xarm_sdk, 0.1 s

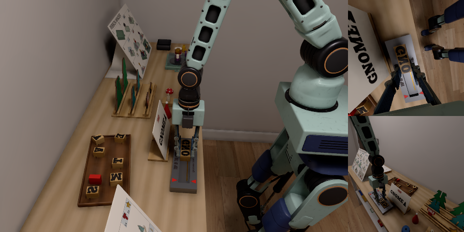R 395 41 846, 0 1 -100, -100 0 0, 33. Base. Camera 406 771 1489, 4 -82 -57, -100 -6 3
arm.set_servo_cartesian([395.0, 41.0, 845.9, 179.9, 0.5, -90.0])
arm.set_gripper_position(202)
base.move(0.0, 0.0, 0.0)

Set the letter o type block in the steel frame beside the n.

arm.set_servo_cartesian([395.0, 39.0, 844.9, 179.9, 0.0, -90.0])
arm.set_gripper_position(308)
base.move(0.0, 0.1, 0.0)
